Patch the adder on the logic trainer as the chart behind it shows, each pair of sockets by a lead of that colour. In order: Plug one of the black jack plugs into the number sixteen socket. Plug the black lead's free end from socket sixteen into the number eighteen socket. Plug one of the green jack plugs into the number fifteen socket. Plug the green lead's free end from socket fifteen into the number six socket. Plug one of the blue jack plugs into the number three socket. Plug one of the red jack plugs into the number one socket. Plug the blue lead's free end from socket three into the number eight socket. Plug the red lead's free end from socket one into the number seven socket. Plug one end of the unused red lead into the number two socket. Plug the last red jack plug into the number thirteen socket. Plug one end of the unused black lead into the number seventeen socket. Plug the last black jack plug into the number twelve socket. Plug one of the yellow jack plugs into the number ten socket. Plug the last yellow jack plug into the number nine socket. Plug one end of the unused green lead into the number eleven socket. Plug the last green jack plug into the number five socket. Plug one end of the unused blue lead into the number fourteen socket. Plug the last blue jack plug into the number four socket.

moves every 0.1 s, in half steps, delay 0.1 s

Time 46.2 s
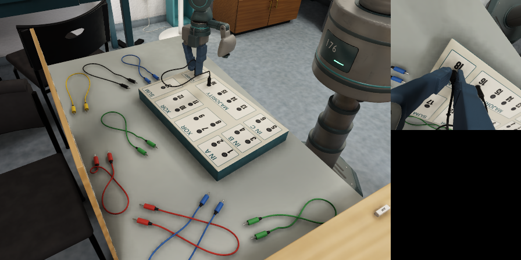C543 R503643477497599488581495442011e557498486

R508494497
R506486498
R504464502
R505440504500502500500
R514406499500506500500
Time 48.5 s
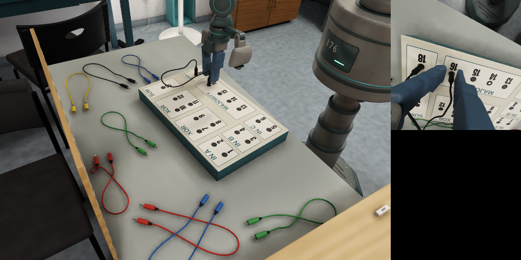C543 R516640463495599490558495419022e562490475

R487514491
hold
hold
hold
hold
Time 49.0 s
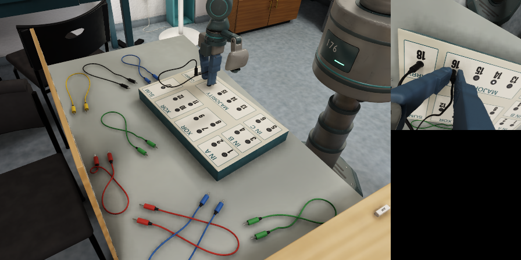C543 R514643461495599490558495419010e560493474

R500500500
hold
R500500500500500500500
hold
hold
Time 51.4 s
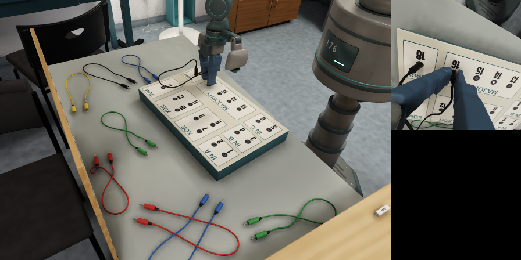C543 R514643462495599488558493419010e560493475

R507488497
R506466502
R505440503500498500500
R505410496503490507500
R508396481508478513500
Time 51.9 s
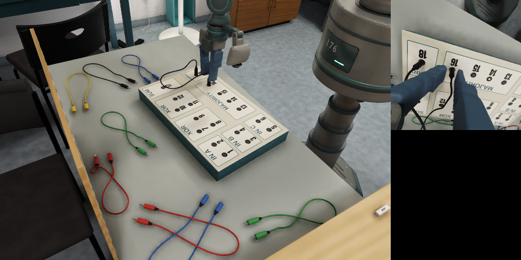C543 R514637462495599488558493419021e563488475

R510414453513462522500
R510448431518452525500
R510478426519454524500
R508488433518460521500
R509494447514468517500
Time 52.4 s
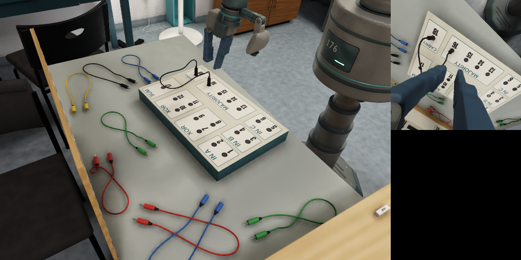C543 R516620450480598496579513440021e575474466

R509494453511472514500
R509496457511472512500
R508498452515470513500
R511498442519466516500
R511498428521458518500
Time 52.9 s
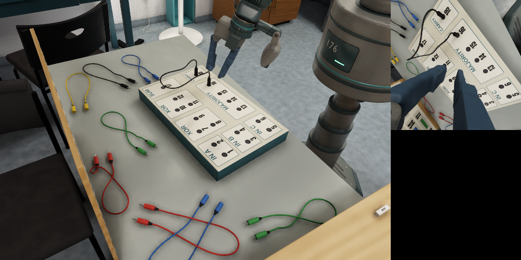C543 R518619437469595501589530466021e579474455

R512496416526452520500
R513496410528448519500
R514496404530446519500
R515496404530444518500
R516496403531444517500
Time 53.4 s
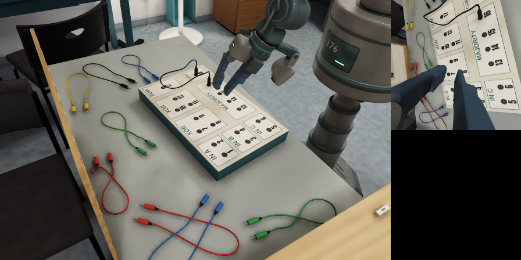C543 R520619419455589505589545506021e586477439

R515494403532446516500
R517494403531446515500
R516494403530446516500
R515496402531444515500
R515496403530444516500
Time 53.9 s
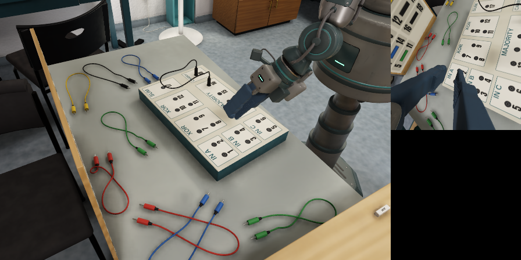C543 R525618391439579503564546562021e594483424

R516496401529446518500
R516494402529446516500
R517498402528444518500
R516502405528444520500
R516516407527444522500
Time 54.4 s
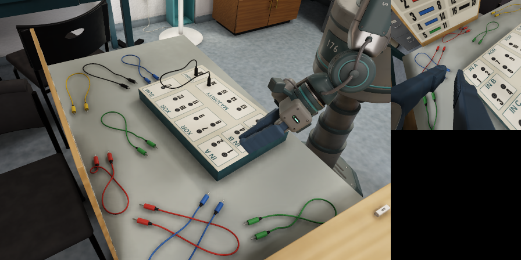C543 R528618366430571492520531593021e601490413

R515526410525446523500
R514546423524446526500
R513560435524446526500
R509574451524446530500
R504578464522450530500
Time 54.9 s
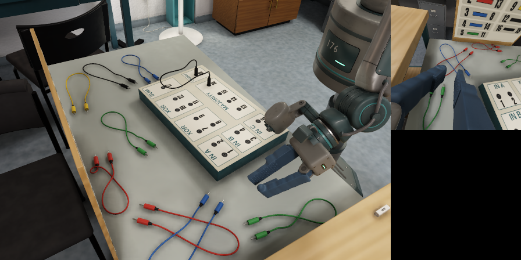C543 R532627345425560473471506595021e603505403

R503574484517458527500
R499562494512468522500
R499544504507482514500
R498530507
R499512506
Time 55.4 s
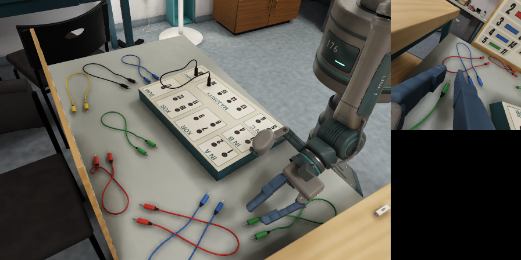C543 R532644340424549457443483581021e600524400

R500504503499500498500
R500498503
hold
hold
hold
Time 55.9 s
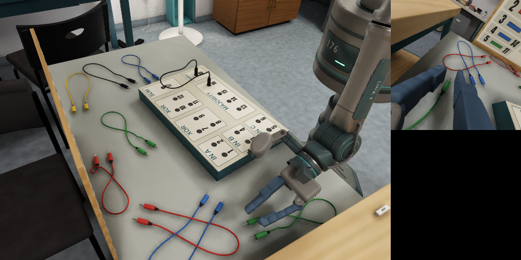C543 R531647340425549457443484580021e599526400

hold
hold
hold
R499496506
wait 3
R506506501
R508514504
R508526504
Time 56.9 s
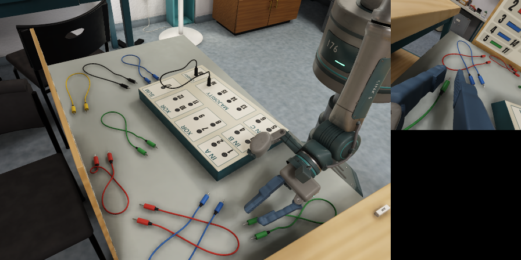C543 R531647340425549457443484580021e599527400

R504528505
R501524504
R499514506
hold
R500502503500500500492
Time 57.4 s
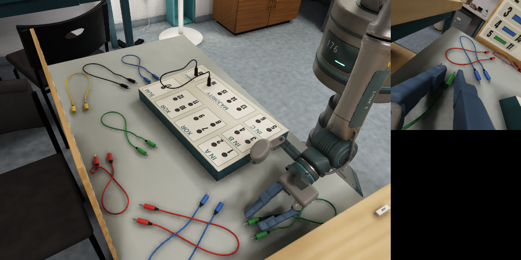C543 R532653341425549456443484580021e599532399

hold
hold
R500500503
R500500503500500500487
hold
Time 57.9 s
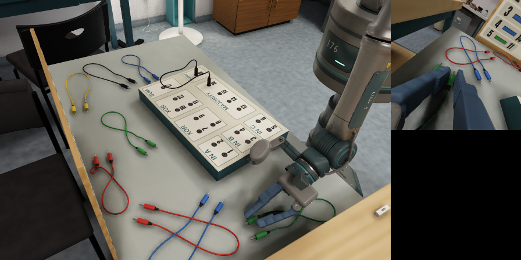C543 R532653341425549456443484580013e599533399

hold
hold
R501498504
R501492504
R501484504
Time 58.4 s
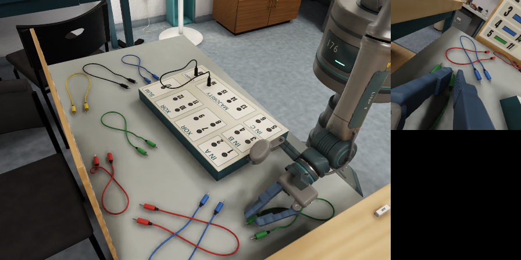C543 R532653341425549456443484580009e599533399

R500470503
R501458502
R501450502
R501456502
R501468502
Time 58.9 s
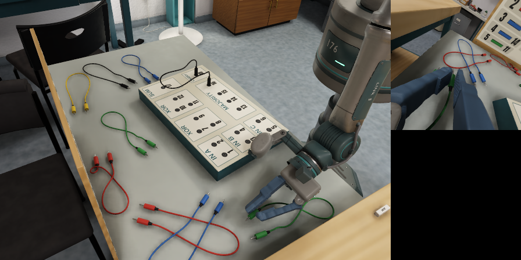C543 R532647341425549456443484580010e599526400

R500480503
hold
hold
hold
R501484502502502496500
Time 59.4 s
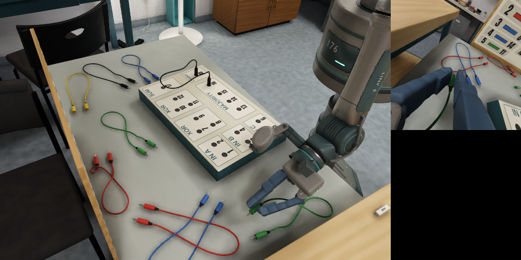C543 R532642341425549456443484580010e599522400

R501466504504506489500
R499438511508514481500
R500420524511520470500
R496410545512526464500
R494416568514528461500
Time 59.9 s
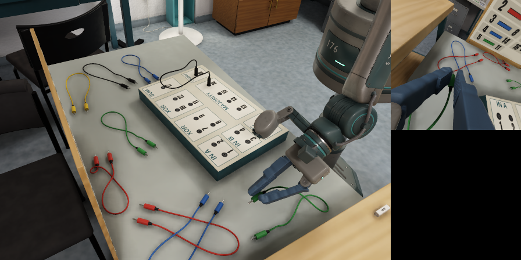C543 R532631344430563467449488585010e601509403

R491440592514528460500
R489462609513528460500
R487484616511528462500
R487494617510526467500
R489500618510526467500
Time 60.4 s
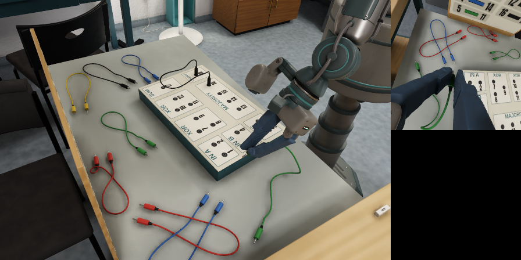C543 R529620367448585488467493594010e598488417

R489500620509526467500
R489502625506526464500
R487502632504526464500
R486500635503526462500
R487500634501526460500
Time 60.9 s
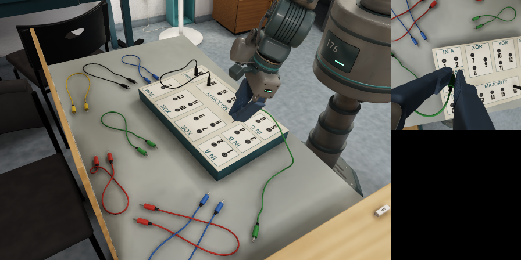C543 R525620397474596501486495599010e588482431

R488498632500526458500
R488498631498526458500
R490498630496524456500
R490498630496524454500
R489502629496524450500
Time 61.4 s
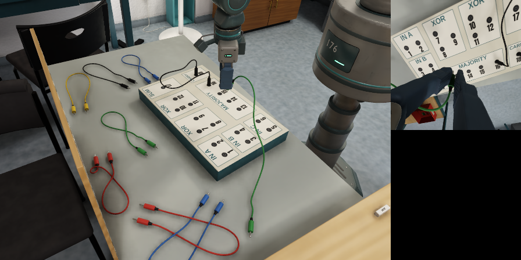C543 R522621429510599501506499600010e574482451

R490512621496526450500
R494542594496524452500
R500568559499518458500
R504578528500510473500
R504568509501504489500
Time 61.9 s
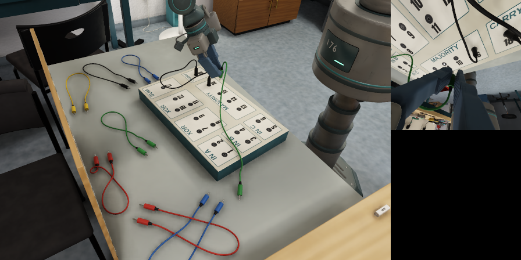C543 R520630453548587492524496597010e557502469

R504544501
R502528499
hold
R502504499
hold
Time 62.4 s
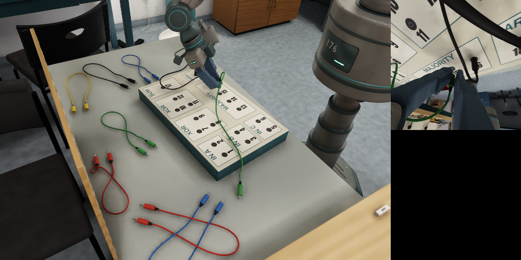C543 R520639453549587492525495597010e553514470

hold
hold
hold
hold
hold
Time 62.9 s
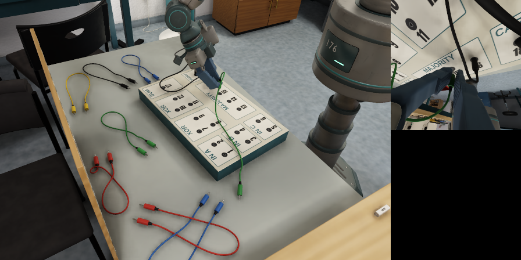C543 R520640453549587492525495597010e553514470

hold
R503498497
hold
hold
hold
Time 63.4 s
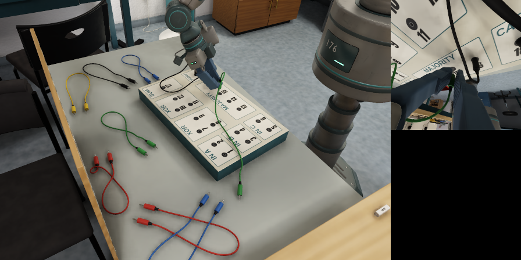C543 R520640453549587492525495597010e553514470

hold
hold
hold
R505502496
R507506494
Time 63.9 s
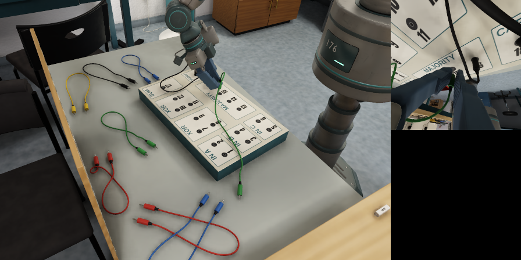C543 R520640453549587492525495597010e553514470

R507508494498500499500
R503508497
R502512499
R502514499
R502510499501500502500
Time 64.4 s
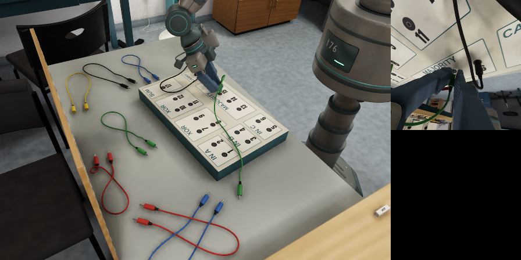C543 R521642452550586491525496597010e552516469

hold
hold
hold
R502498501500500500510
R503496503500500500506
hold
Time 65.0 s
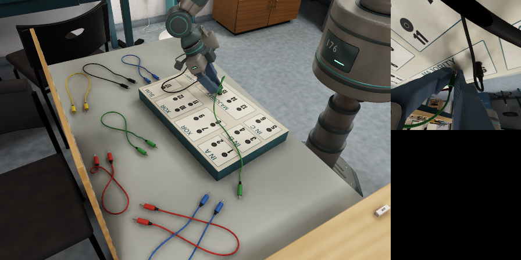C543 R521643452550586491525496597009e552517469

R503496503501500504500
R506494500505500519500
R508492498511500539500
R509488495514500548500
R509490493513500548500
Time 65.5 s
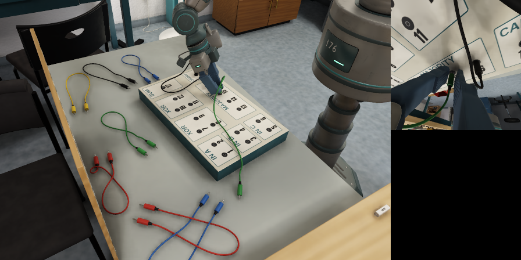C543 R521643453539592494525495597016e555509468

R507492494511500539500
R505494495508500527484
R503494497504500513500
R502496499
hold
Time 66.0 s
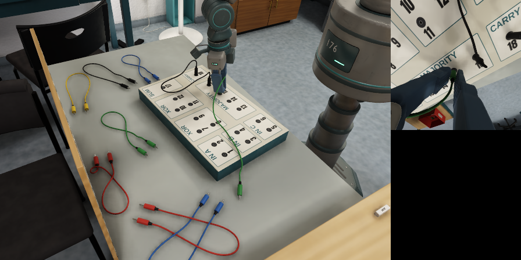C543 R522642452511599502527495596011e562495463

hold
R500498500
hold
hold
R500500500498500499500
R501504502495500495500
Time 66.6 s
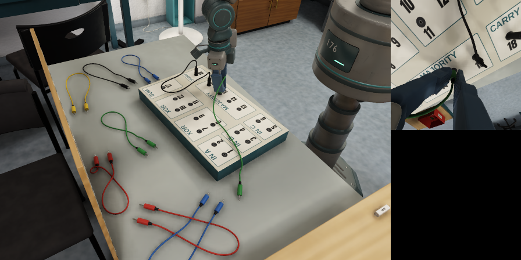C543 R522642452512599502527495596011e562495463

R502508501
R502514501
R502518499
R502522499
hold
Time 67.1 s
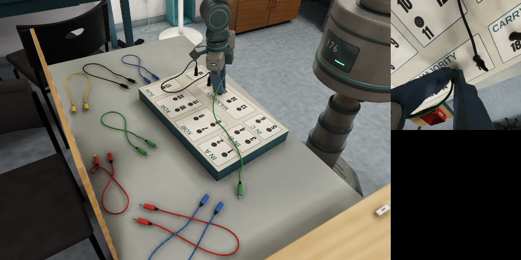C543 R522643452514599500527497596011e560497464

hold
R504502501
R504494501
R504492501
hold
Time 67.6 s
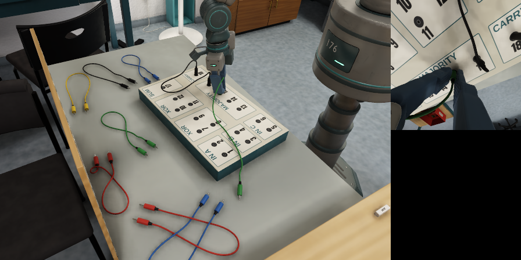C543 R522643452514599500527497596011e560497464

hold
hold
hold
R502490501
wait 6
R502494501500500500510
R503498503500500500508
R503496503
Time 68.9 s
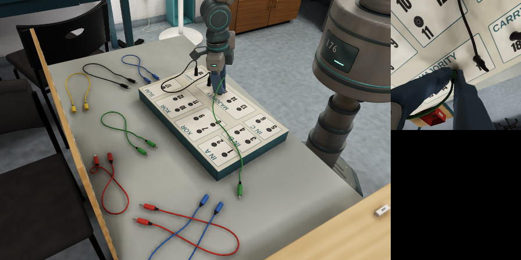C543 R522643452513599500527497596011e561497464

R501490502
R498468501
R496444501
R496414499504506505500
R493394491505516511500
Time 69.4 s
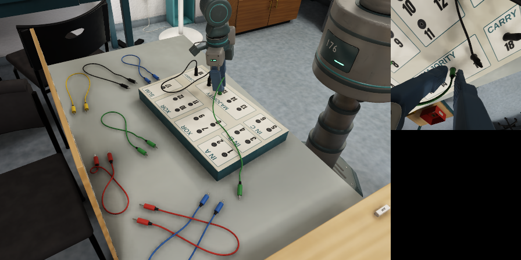C543 R522638452513599500527497596019e562493465

R499388469509530516500
R506398448510544518500
R512408428511552517500
R514414420510556515500
R514420416511554514500
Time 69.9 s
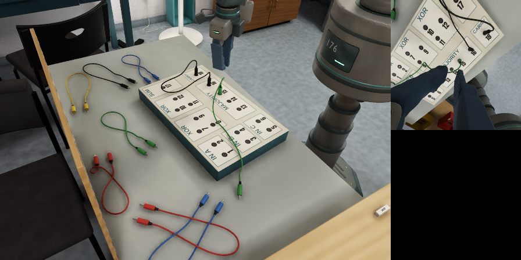C543 R522613443501600505553495585019e577474461

R512426420513550517500
R510434428519544521500
R509442440522540523500
R506452454523530523500
R504462466520518521500
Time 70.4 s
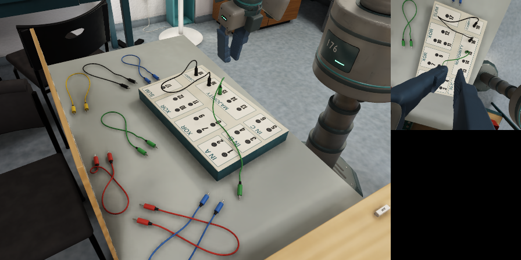C543 R524596424490597520583497555019e590467449

R504472474512508512500
R505482482
R504488493
R503494499
hold
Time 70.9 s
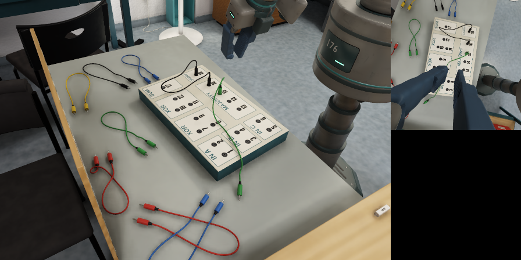C543 R525589418483594530588500548019e594467443

hold
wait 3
R499498506
hold
hold
hold
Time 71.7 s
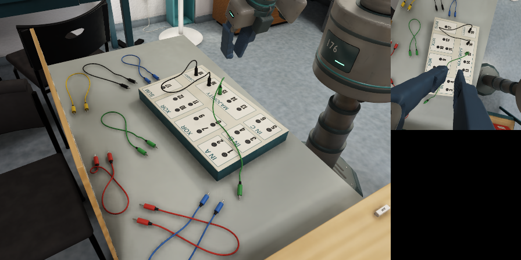C543 R525589418483594530588500548019e594467444

R503506490
R502514476500504500500
R504522463494518499500
R503522461485536499500
R505522462479550496500
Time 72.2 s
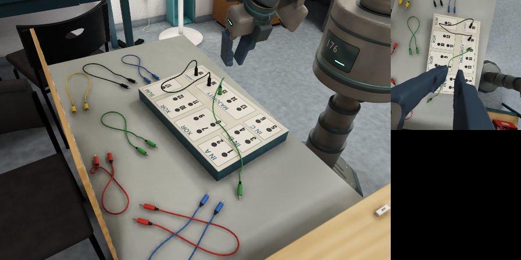C543 R525593413486595529591501541019e592470441

R506520464478560495500
R507522462481564494500
R505522460481564492500
R507524458483564491500
R506524460486564491500
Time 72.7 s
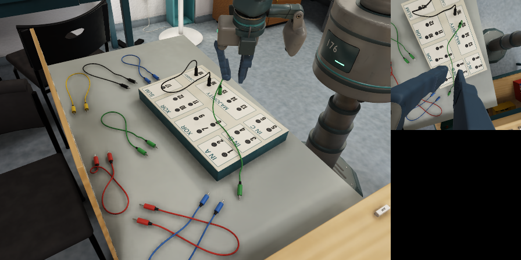C543 R526599402503599516599499490019e586477439

R506524459488564490500
R506522459489566490500
R504522460492566490500
R505522459493566490500
R505524458495564489500
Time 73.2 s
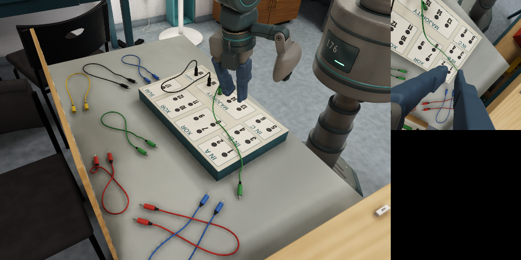C543 R527605392517599502578488438019e580485437

R503522458495566488500
R503522459497566489500
R504522458496566489500
R505524459497566489500
R504524460498566488500
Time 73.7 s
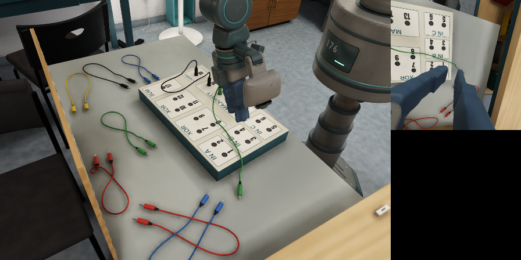C543 R528612380524596487530480407019e576493434

R501526461497566489500
R501526460496564489500
R502528462497564488500
R502528462495566488500
R501530465496566486500
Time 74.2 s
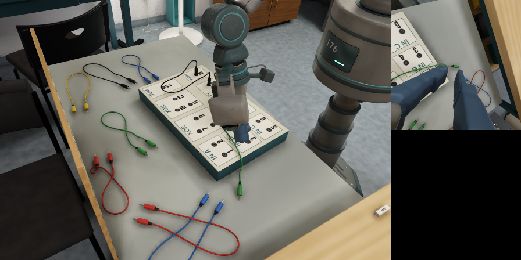C543 R528619370523593472473479406019e574499432

R501532466494566487500
R500532468492564486500
R501534472490564485500
R500536476490564485500
R498536477488564484500
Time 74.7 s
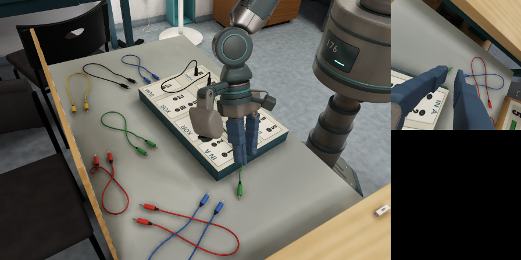C543 R528627362516589458428481433019e573503431

R500538479486562482500
R499538484484562481500
R499540488483562482500
R498538493479560481500
R500538498482550483500
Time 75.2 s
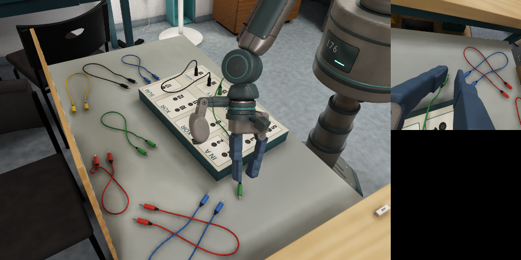C543 R527637357502582443402490483019e572508429

R498532502484538486500
R500528504490522492500
R500522504
R502512504
hold
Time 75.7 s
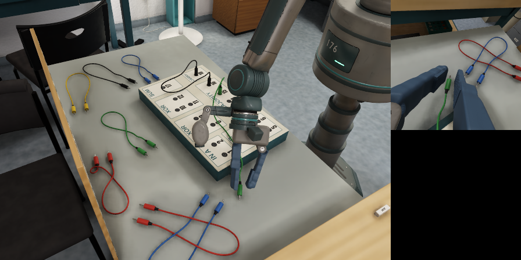C543 R527647357492576435401500512019e571515428

hold
hold
R500498502
hold
hold
hold
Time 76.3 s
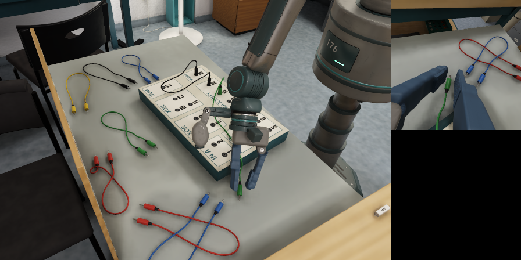C543 R527647357492576435401500511019e570516428

R505504508
R505512511
R505522513502500500500
R503526510
R505524508
R503514506
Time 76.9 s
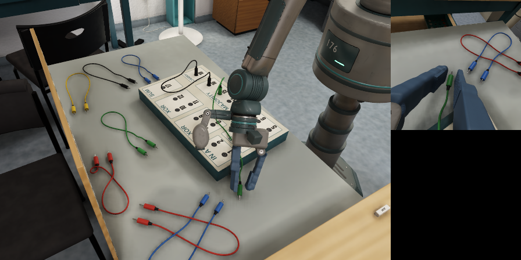C543 R527651358493576436401500511019e570518428

R502504504
hold
hold
R502496504500500500481
hold
